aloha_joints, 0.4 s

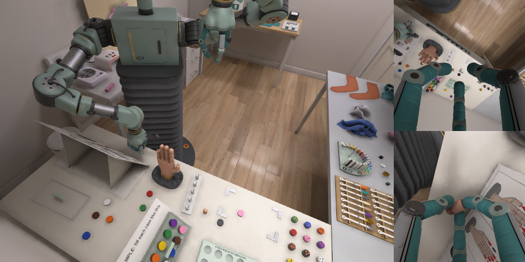R joints 83 19 -119 109 -126 76 -68, 383 -68 51, -6 -2 -100, 78 -62 -3, 16, tips 0 -18 147, 12 7 146, -13 8 146. L joints 132 48 -89 105 -111 146 131, 376 252 539, 0 0 -100, -57 82 0, 27, tips 0 22 147, 19 -11 147, -19 -11 146. Torso joints 434. Base. Camera 998 110 844, -67 11 -73, 10 99 6
[2.299, 0.835, -1.559, 1.826, -1.945, 2.546, 2.286, 0.19, 0.000, 0.022, 0.147, 0.019, -0.011, 0.147, -0.019, -0.011, 0.146, 1.446, 0.333, -2.069, 1.908, -2.203, 1.331, -1.192, 0.11, 0.000, -0.018, 0.147, 0.012, 0.007, 0.146, -0.013, 0.008, 0.146, 0.434, 0.000, 0.000, 0.000]

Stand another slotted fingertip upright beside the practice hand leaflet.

[2.299, 0.835, -1.560, 1.826, -1.945, 2.546, 2.285, 0.20, 0.000, 0.022, 0.147, 0.019, -0.011, 0.147, -0.019, -0.011, 0.147, 1.429, 0.329, -2.084, 1.893, -2.221, 1.309, -1.216, 0.01, 0.001, -0.013, 0.145, 0.009, 0.006, 0.145, -0.007, 0.003, 0.143, 0.434, 0.000, 0.000, 0.000]
